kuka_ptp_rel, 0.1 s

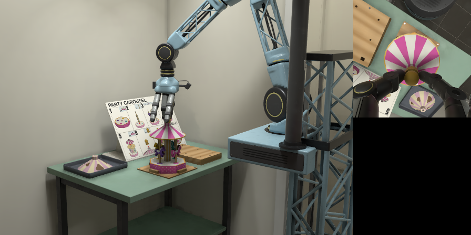R joints 21 17 36 121 -14 46 -91, 572 91 240, 0 -1 -100, -42 91 -1, 24, tips 0 -25 176, 30 124 157, 0 22 178, -30 124 157. Torso joints 502. Camera -665 1568 618, 61 -76 -19, -78 -63 1

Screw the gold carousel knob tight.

GRIP(7.9)
SET_thumb({thumb_x 0.0, thumb_y -1.9, thumb_z 0.2})
SET_middle({middle_x 0.0, middle_y 2.5, middle_z 0.1})
